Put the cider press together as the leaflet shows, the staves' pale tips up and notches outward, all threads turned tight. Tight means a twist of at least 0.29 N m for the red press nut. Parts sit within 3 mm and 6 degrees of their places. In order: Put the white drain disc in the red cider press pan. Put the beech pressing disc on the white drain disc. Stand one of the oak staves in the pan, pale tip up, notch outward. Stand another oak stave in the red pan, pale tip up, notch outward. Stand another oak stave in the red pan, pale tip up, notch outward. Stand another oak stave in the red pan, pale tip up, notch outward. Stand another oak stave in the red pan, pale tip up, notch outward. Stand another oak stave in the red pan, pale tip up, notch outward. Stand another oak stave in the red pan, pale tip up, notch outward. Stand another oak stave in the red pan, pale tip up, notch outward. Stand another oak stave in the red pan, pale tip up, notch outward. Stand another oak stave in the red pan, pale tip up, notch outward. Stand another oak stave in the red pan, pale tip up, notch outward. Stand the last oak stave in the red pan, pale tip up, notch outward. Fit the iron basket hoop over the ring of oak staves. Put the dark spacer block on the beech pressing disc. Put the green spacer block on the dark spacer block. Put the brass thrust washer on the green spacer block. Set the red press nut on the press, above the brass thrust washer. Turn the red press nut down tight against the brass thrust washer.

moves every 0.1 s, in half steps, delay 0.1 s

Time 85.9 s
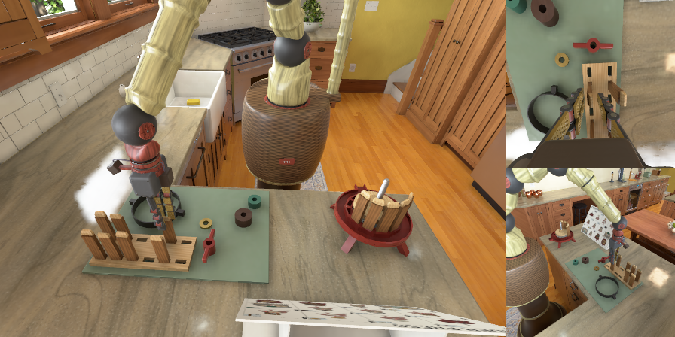C538 R443634364500600500495500400028e488490432

R503504503
hold
hold
hold
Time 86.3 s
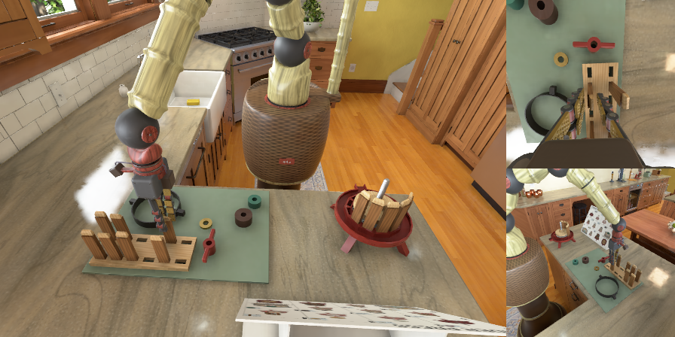C538 R443635364500600500496500400023e488491432

hold
hold
hold
hold
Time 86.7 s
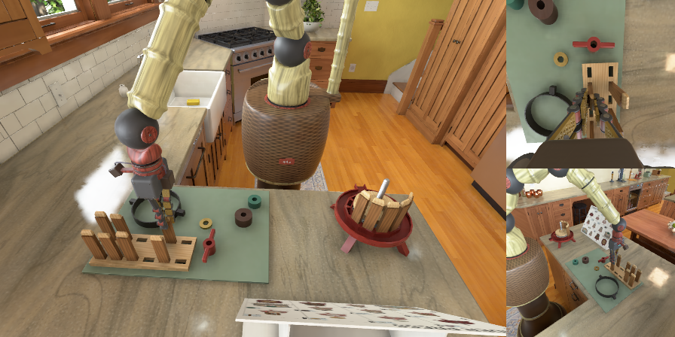C538 R443635364500600500496500400010e488491432

R503496503
R503480503
R503458503
R503430503
